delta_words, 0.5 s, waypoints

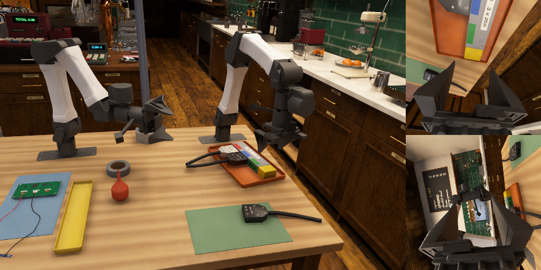R -81 362 809, 95 -2 -31, 1 100 -3, 75. L 235 457 885, 2 100 -9, 91 2 41, 75. Camera 565, 2 43 90, 100 -4 0

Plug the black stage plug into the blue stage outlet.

done
